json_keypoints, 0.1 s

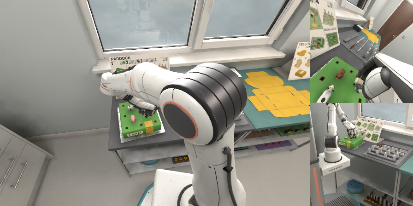R 462 283 132, 1 1 -100, 37 -93 -1, 19, tips 21 45 177, 33 84 178, 9 85 178, -14 61 80, -31 59 72. Base. Camera 18 169 744, 64 9 -76, 14 -99 0
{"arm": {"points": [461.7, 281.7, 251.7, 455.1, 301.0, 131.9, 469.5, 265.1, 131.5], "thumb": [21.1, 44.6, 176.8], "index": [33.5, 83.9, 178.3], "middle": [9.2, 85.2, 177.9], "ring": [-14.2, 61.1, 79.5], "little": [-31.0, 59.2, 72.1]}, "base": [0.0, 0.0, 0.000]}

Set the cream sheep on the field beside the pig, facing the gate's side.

{"arm": {"points": [463.1, 279.6, 246.9, 459.2, 292.7, 127.1, 467.8, 270.8, 126.7], "thumb": [22.2, 55.1, 173.8], "index": [32.2, 76.9, 176.1], "middle": [8.9, 81.0, 175.9], "ring": [-14.4, 61.5, 79.1], "little": [-30.4, 59.1, 72.1]}, "base": [-0.1, -0.1, 0.000]}
